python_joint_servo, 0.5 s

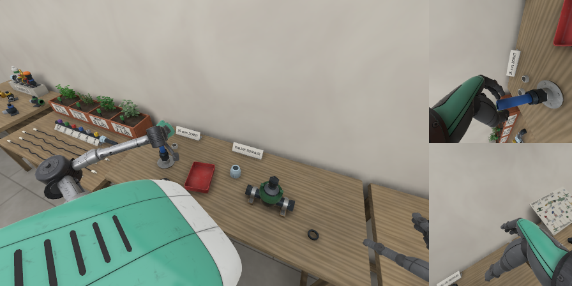R joints 6 45 52 138 -105 67 -114, 441 -331 315, 61 70 -37, 79 -54 28, 96, tips 15 -12 123, 21 106 124, 4 106 125, -13 107 122, -28 104 102. L joints 117 92 -95 130 41 -92 21, 449 467 170, -5 71 -70, -100 -7 -1, 32, tips 15 -23 124, 24 -70 125, 6 -70 125, -10 -40 65, -22 -39 59. Torso joints 193. Base. Camera 80 -144 748, 57 46 -68, 60 -80 -4
right.servo_j([0.108, 0.786, 0.901, 2.412, -1.840, 1.161, -1.992])
right.gripper.move(0.096)
right.move_thumb(0.015, -0.012, 0.123)
right.move_index(0.021, 0.106, 0.124)
right.move_middle(0.004, 0.106, 0.125)
right.move_ring(-0.013, 0.107, 0.122)
right.move_little(-0.028, 0.104, 0.102)
left.servo_j([2.050, 1.600, -1.655, 2.275, 0.719, -1.612, 0.372])
left.gripper.move(0.032)
left.move_thumb(0.015, -0.023, 0.124)
left.move_index(0.024, -0.070, 0.125)
left.move_middle(0.006, -0.070, 0.125)
left.move_ring(-0.010, -0.040, 0.065)
left.move_little(-0.022, -0.039, 0.059)
torso.move(0.193)
base.move(0.000, 0.000, 0.000)

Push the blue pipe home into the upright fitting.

left.servo_j([2.143, 1.668, -1.517, 2.100, 1.142, -1.516, 0.291])
left.gripper.move(0.017)
left.move_thumb(0.015, -0.030, 0.124)
left.move_index(0.024, -0.062, 0.125)
left.move_middle(0.006, -0.060, 0.125)
left.move_ring(-0.010, -0.040, 0.066)
left.move_little(-0.021, -0.039, 0.060)
